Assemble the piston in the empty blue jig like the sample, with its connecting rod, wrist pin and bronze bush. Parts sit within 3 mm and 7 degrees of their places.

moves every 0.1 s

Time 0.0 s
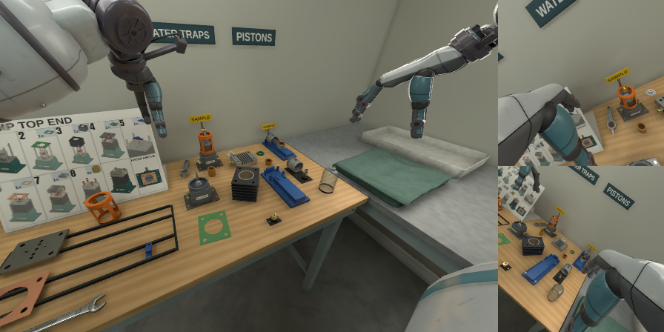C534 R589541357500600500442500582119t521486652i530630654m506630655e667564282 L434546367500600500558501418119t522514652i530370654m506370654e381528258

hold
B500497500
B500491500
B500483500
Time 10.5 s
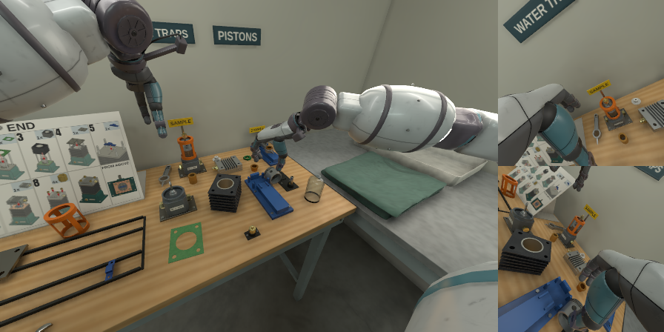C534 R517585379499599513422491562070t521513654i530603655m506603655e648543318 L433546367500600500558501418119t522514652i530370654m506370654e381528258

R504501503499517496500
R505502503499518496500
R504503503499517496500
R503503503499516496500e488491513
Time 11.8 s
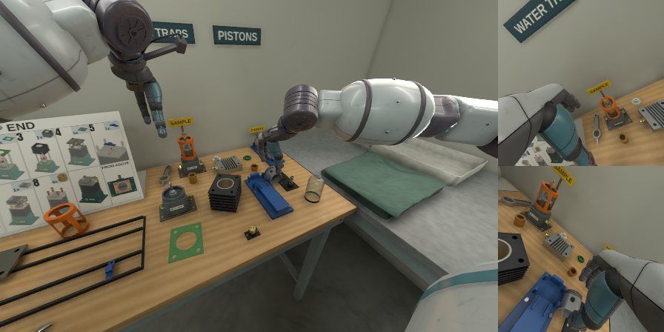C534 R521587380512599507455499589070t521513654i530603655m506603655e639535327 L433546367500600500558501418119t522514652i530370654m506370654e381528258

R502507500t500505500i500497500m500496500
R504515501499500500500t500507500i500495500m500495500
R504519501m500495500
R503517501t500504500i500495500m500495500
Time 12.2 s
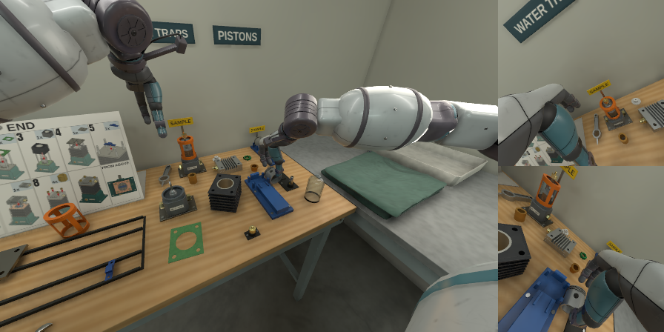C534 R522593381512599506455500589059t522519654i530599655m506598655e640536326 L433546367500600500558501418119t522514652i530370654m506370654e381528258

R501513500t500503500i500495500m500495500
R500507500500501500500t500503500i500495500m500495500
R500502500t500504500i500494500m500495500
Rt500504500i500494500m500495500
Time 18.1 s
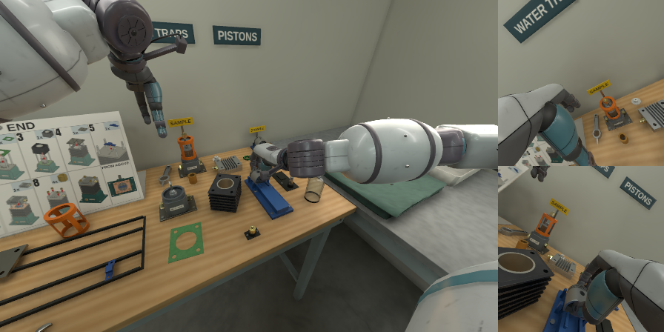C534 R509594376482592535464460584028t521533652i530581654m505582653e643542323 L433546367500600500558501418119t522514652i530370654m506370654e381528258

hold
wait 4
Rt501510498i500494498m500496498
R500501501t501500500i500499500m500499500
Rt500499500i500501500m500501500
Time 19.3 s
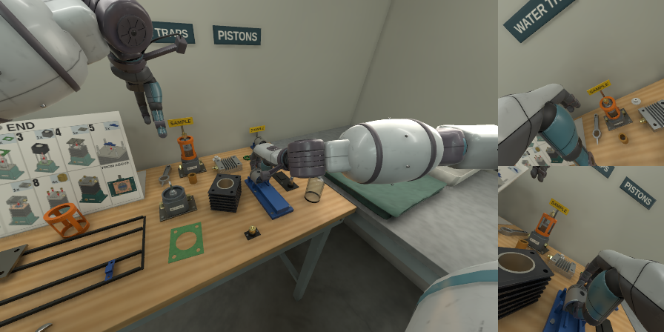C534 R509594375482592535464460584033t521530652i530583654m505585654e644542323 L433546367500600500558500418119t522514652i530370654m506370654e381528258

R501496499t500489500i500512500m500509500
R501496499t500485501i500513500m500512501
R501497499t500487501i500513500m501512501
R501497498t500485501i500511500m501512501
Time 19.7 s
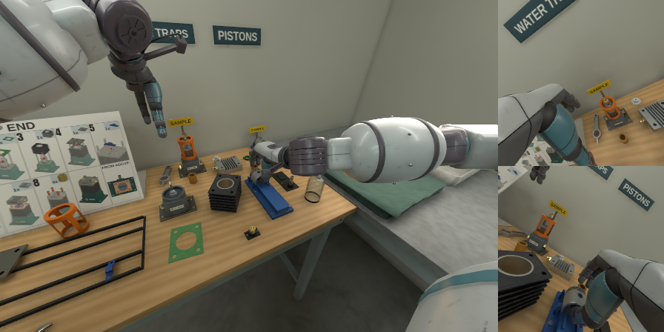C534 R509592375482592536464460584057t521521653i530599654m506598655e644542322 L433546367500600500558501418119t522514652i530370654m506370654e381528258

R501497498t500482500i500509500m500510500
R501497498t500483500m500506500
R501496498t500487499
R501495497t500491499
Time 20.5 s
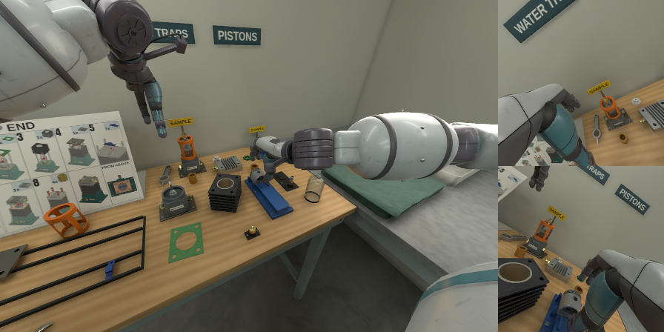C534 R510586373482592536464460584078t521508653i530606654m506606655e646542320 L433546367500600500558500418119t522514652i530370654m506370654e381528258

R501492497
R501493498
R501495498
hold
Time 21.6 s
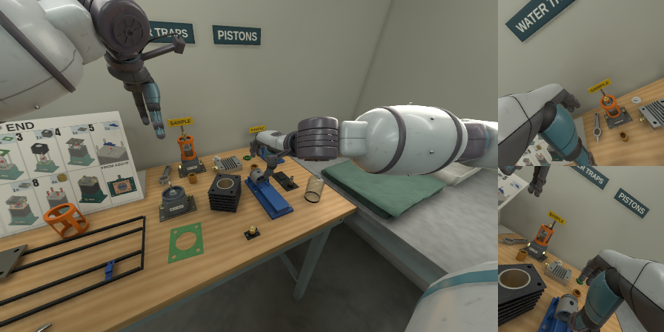C534 R510581372481592533461462584071t521511653i530602654m506603655e647542319 L433546364499600500558501418119t522514652i530370654m506370654e379528256

R477466503497489498500t500511500i500495500m500495500e488484514 L494500467
R465467503496487497500t500509500i500495500m500495500e476477523 L492500461
R456473504495486497500t500503500i500496500m500496500 L492500460
R451479505496486497500t500503500 L493500465e484498476
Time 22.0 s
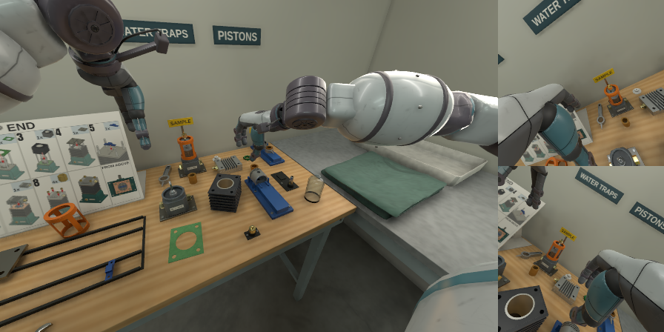C534 R496567373480595524444469577052t522522654i530594654m506595655e637533328 L430546348499600501558501418119t522514652i530370654m506370654e371530246

R449484505496486497500t500504499i500497500m500498499 L494501472e487490477
R448489505496486497500t500500499i500499500m500499500 L497500481e490488481
R448494505497486497500t499500500 L499500489e495491489
R447499505497486497500t500499500i500501500 L499500496e499494496
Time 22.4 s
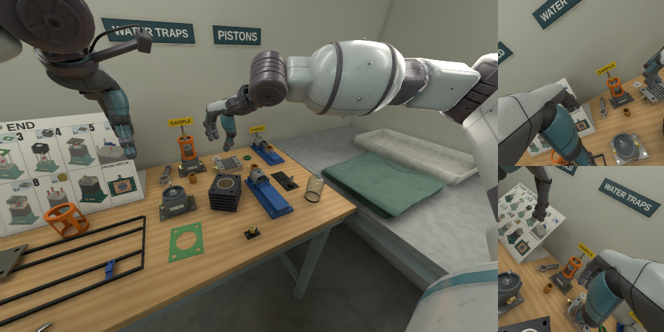C534 R473562374481597515427476564049t521523653i530592654m506593654e618519340 L429546339499600501558501418119t522514652i530370654m506370654e367526238

R447501506497486496500 Le500497499
R447506506497486496500 L500500500
R447509505498486496500
R448513504498487496500
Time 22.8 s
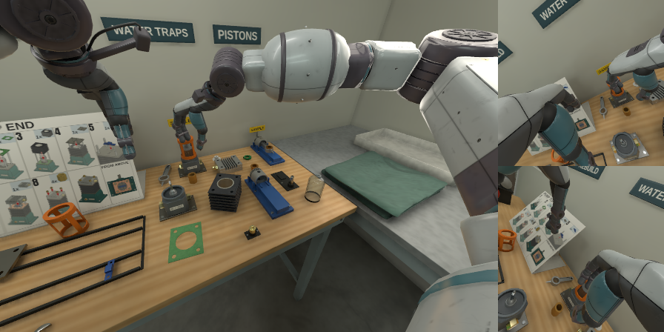C534 R450563375486599507414485548049t521523653i530593654m506593655e595510348 L429545339499600500558501418119t522514652i530370654m506370654e367525237

R450517504498487496500e447499516
R452523505499486496500e446509516
R454528505499486496500
R460535504499486496500
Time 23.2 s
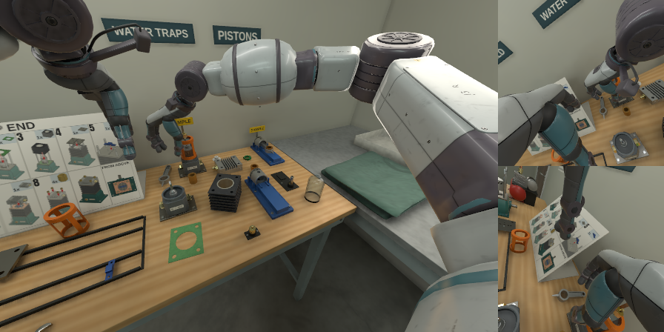C534 R429572376493600502405493529049t521523653i530593654m506593655e571512355 L429546339499600500558501418119t522514652i530370654m506370654e367525237

R467539503499487496500
R478541502500488496500
R487538502500490496500
R495532501500493498500
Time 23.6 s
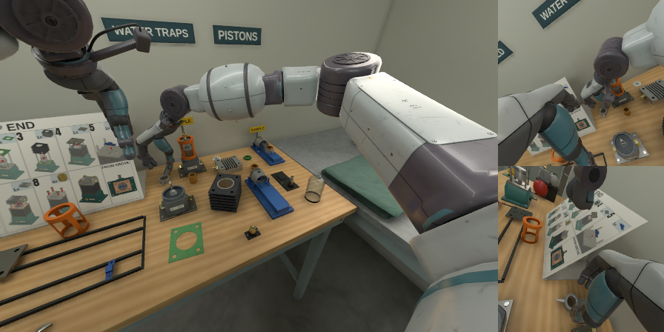C534 R418589377500600500401500511049t521523653i530593654m506593655e556521358 L429546339500600500558501418119t522514652i530370654m506370654e367525237

R498525500e496516503 Le500500500
R500518500e500512502
R501513500
R501507500
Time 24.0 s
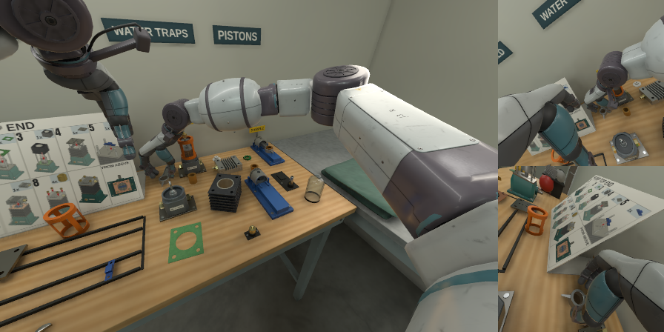C534 R417598377500600500400500508049t521523653i530593654m506593655e554526359 L429546339500600500558501418119t522514652i530370654m506370654e367525237

hold
hold
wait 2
R500503500500499499500t500503500i500497500m500496500
R500507501t500504500i500495500m500495500
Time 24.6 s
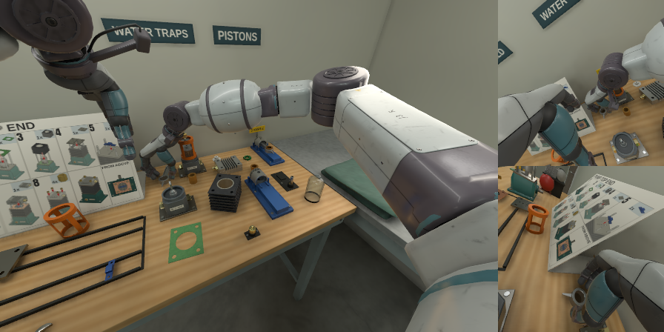C534 R418599377500600500400500508048t522524653i530592654m506592655e554526359 L429546339500600500558501418119t522514652i530370654m506370654e367525237

R500509501t500504500m500495500
R500509500t500504500i500496500m500495500
R500507500t500503500i500496500m500495500
R500504500t500503500i500496500m500495500
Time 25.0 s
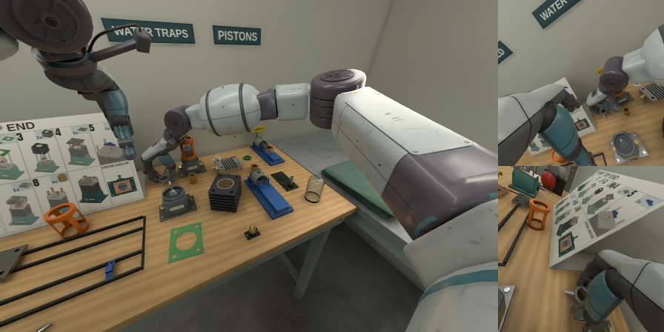C534 R418603377501600500400501507037t522528653i530587654m506585655e553528359 L429546339500600500558501418119t522514652i530370654m506370654e367525237

Rt500503500i500496500m500495500
Rt500499500i500495500m500499500
Ri500495500
Rt500506499i500497499m500497499
R501502500t501518496i500491497m500493497
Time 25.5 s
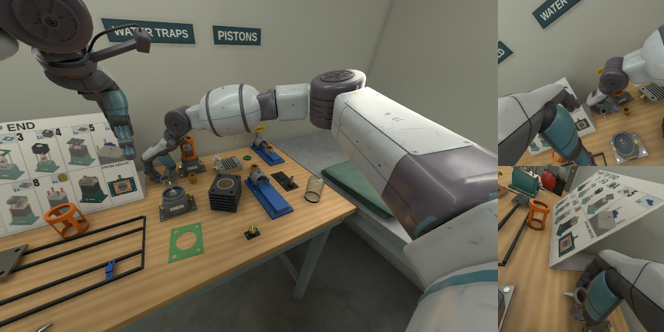C534 R418603377500600500400500507034t522528653i530583655m506583655e553528359 L429546339500600500558501418119t522514652i530370654m506370654e367525237

Rt502528492i500485495m500490496
R500501500t503529492i500483495
R500497500m501490497
R500493500t502527492i499483495
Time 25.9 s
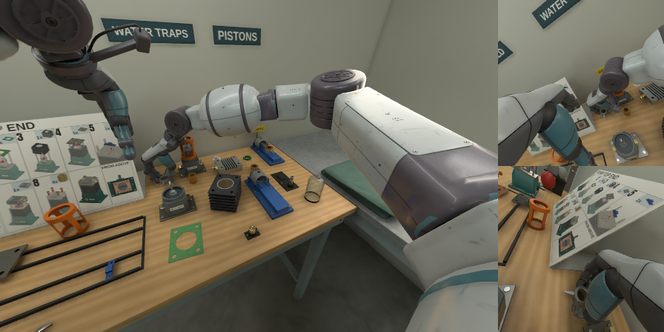C534 R418603377500600500400500507030t522532653i531582654m505582654e554528359 L429546339500600500558501418119t522514652i530370654m506370654e367525237

R502487497501499500500m501489496
R506482493
R514475486500498500500
R522469480
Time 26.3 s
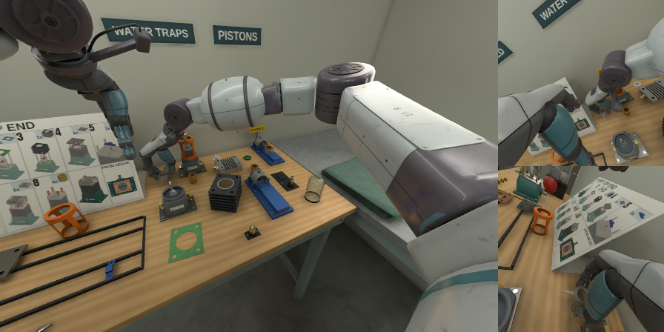C534 R421595374500600501400500506030t522532653i530582654m506582655e558523358 L429546339500600500558500418119t522514652i530370654m506370654e367525237

R530469477500497500500
R537473477500497500500e539493495
R541478477499497500500e545495493
R543481478499497500500e545495491
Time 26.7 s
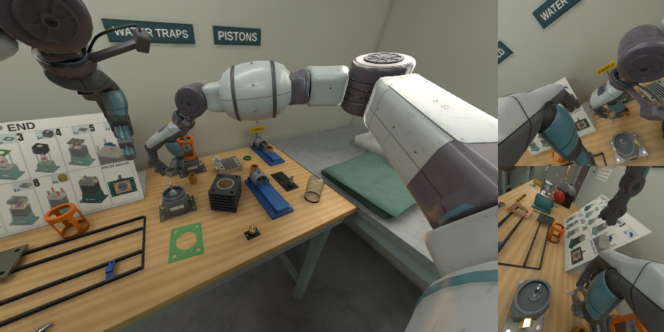C534 R436584364500600501400500502030t522532653i530582654m506582655e575519356 L429546339500600500558501418119t522514652i530370654m506370654e367525237

R544484478499497499500e545499490
R545486478499497499500
R547489479499497499500
R548491480499497499500
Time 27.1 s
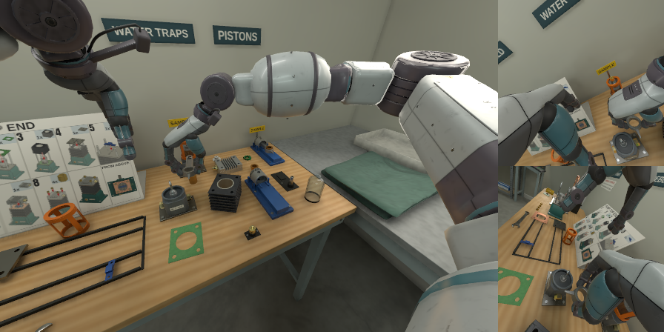C534 R456577355500600501400500497030t522532653i530582654m506582655e595519351 L429546339500600500558500418119t522514652i530370654m506370654e367525237

R548493481499497499500
R548494482499497500500e546514481
R549497482499497499500e547517479
R549499483499497499500e545518477
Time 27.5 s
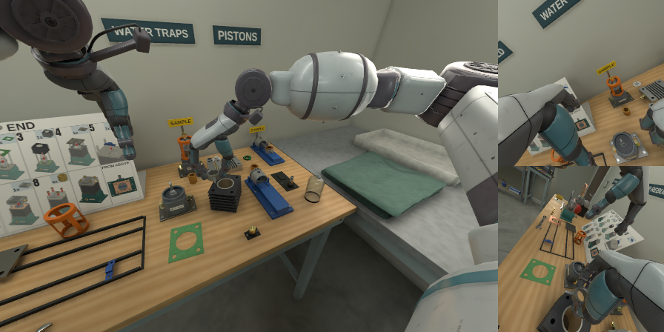C534 R477575347500600501400500493030t522532653i530582654m506582655e616524342 L429546339500600500558501418119t522514652i530370654m506370654e367525237

R549499484500497499500 L500500500
R550501484499497499500
R550504485499497499500
R550507487499497499500
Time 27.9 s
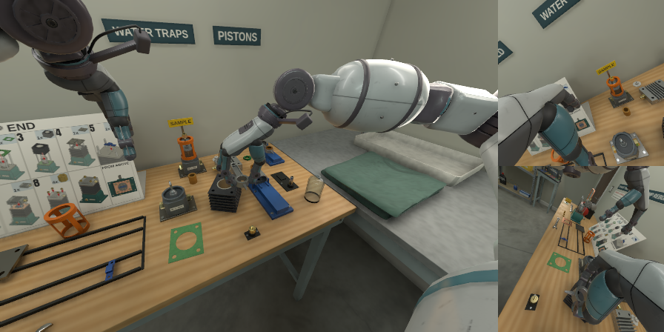C534 R498576340499600501401500489030t522532653i530582654m506582655e635533330 L429546339500600500558501418119t522514652i530370654m506370654e367525237

R550510489499497499500
R549513491499497500500
R543518495500497500500
R535523500500498499500
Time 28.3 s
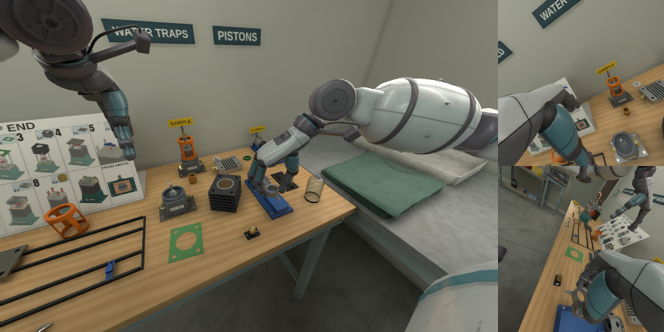C534 R519582337499600501401499485030t522532653i530582654m506582655e651546314 L429546339500600500558501418119t522514652i530370654m506370654e367525237

R522526506499498498500
R510525511499498499500
R502520509
R500513504
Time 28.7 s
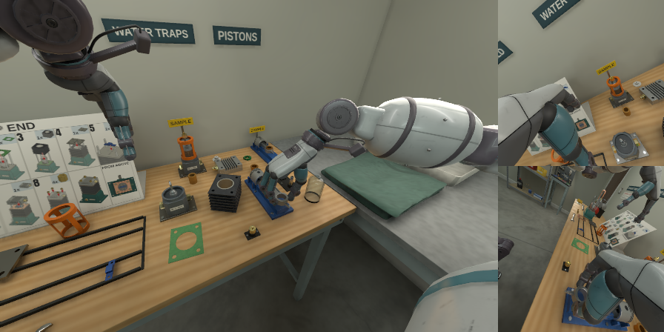C534 R525592340500600500402499482030t522532653i530582654m506582655e655549309 L429546339500600500558501418119t522514652i530370654m506370654e367525237

R500506500
hold
hold
hold
hold
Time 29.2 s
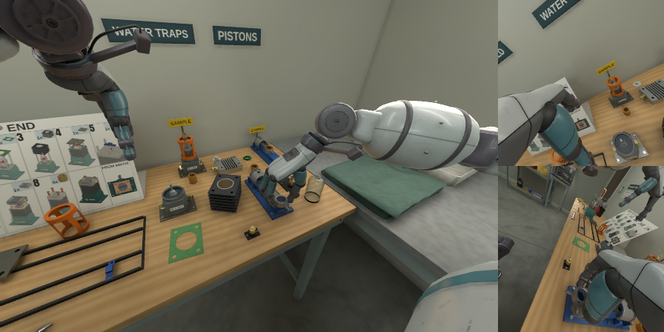C534 R525594340500600500402500482030t522532653i530582654m506582655e655549309 L429546339500600500558501418119t522514652i530370654m506370654e367525237

R501501500500499500500
R501502500
R500504501500498499500
R500505501499497499500
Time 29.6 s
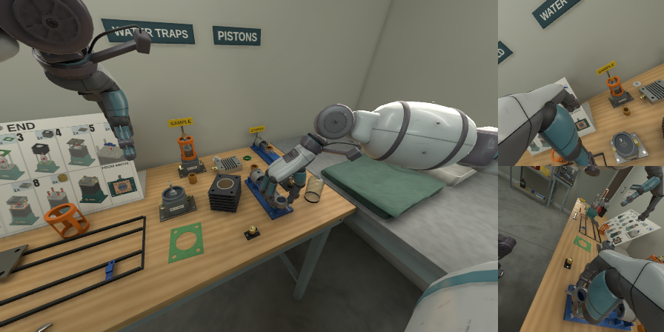C534 R525595340501600500402501480030t522532653i530582654m506582655e654549310 L429546339500600500558501418119t522514652i530370654m506370654e367525237

R500505502
R499505503
R497504507
R494502511
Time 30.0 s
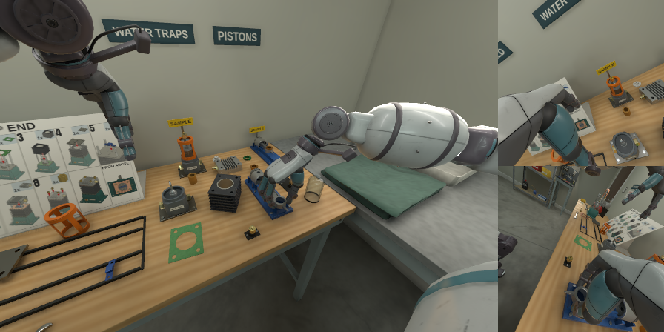C534 R524596343501600499402500479029t522532653i530582654m506582654e653548311 L429546339500600500558501418119t522514652i530370654m506370654e367525237

R493502515
R493502516
R493502515
R494502514
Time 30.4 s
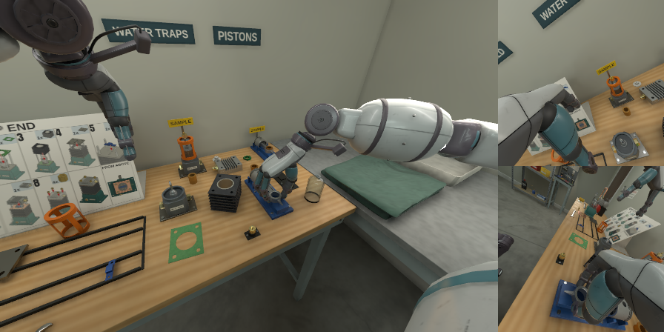C534 R521596348501600499402500479029t523532653i530582654m506582654e650546316 L429546339500600500558501418119t522514652i530370654m506370654e367525237

R495502512
R496502511
R496502509
R496502508t500527492
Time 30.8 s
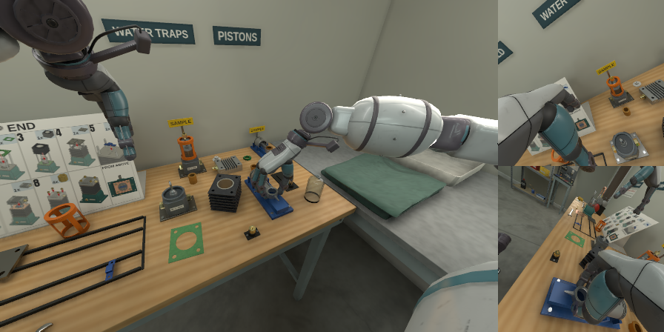C534 R519596352501600499402500479029t523532653i530582654m506582654e647544319 L429546339500600500558501418119t522514652i530370654m506370654e367525237

R498502506
R499502504
hold
R500502501
hold
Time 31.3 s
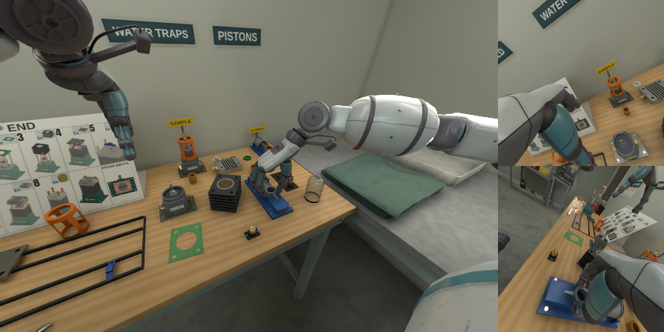C534 R518596354501600499402500479029t522532653i530582654m506582654e646543320 L429546339500600500558501418119t522514652i530370654m506370654e367525237

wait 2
R500501500t500514497i499491498m501494498
Rt501500500i500499500m500499500
Rt500499500i500501500m500501500
R500500500
R500495500t500500499i500501500m500501500
R500489500i500501500m500501500
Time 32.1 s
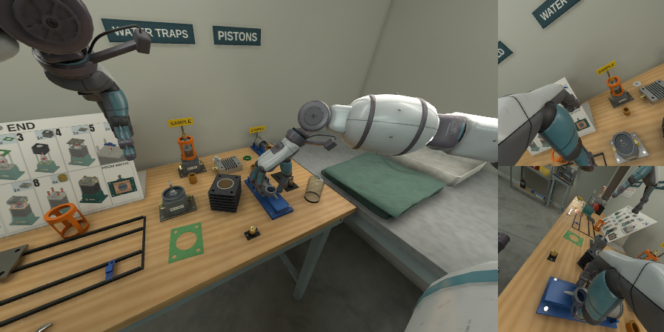C534 R518596354501600499402500479034t522529653i530584654m506583654e646543320 L429546339500600500558501418119t522514652i530370654m506370654e367525237

R500483500t500496500i500505500m500505500
R501481500t499493501i500509500m500510500
R504481502503496500500t499494501i500507500m500508500
R508483506506492501500t499497500
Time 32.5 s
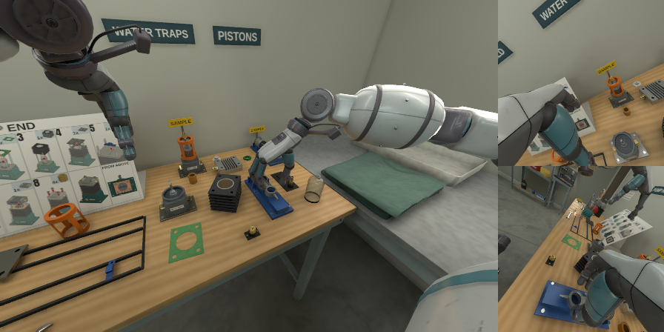C534 R519588354501600501403501476048t522524653i530591654m505592654e646542320 L429546339500600500558501418119t522514652i530370654m506370654e367525237

R513485510508489502500i499501500
R518487513509488503500
R518491513508489503500
R515494511506491503500
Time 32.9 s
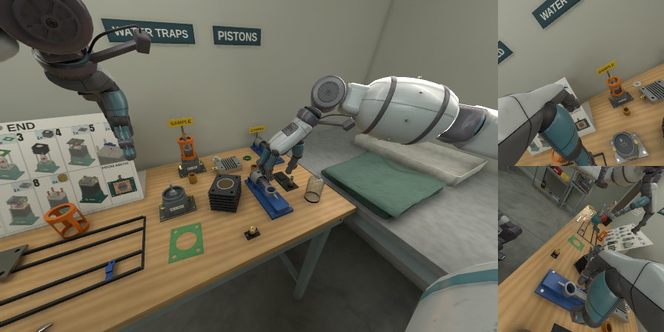C534 R526582360495599513408500461049t521523653i530592654m505593654e649544317 L429546339500600500558501418119t522514652i530370654m506370654e367525237

R510496508504494502500
R506498505502497500500
hold
R500500500500500500500
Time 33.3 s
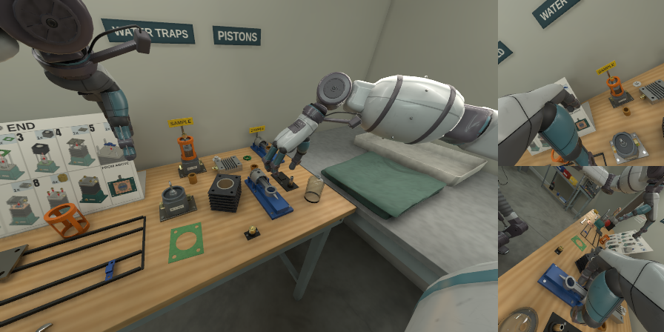C534 R529581362492598517411501455049t521523653i530592654m505593654e650545315 L429546339500600500558501418119t522514652i530370654m506370654e367525237

hold
hold
hold
Rt500496501i499506501m500495498
Rt500485502i497517502m501479485
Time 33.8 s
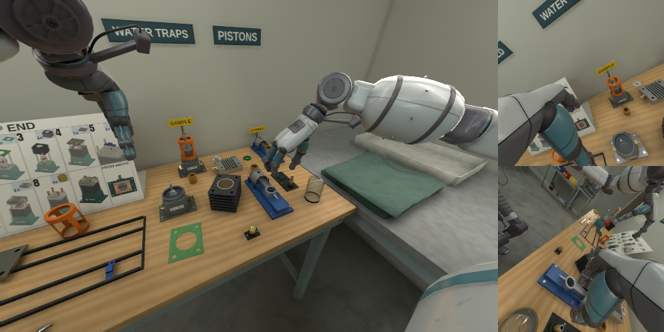C534 R529581362492598517411500455051t521521653i529596655m506589653e650545315 L429546339500600500558501418119t522514652i530370654m506370654e367525237

Rt500473501i494529500m502464461
Rt500470499i493528498m502470450
Rt500478497i495517497m502485457
Rt501488497i498509497m501497482
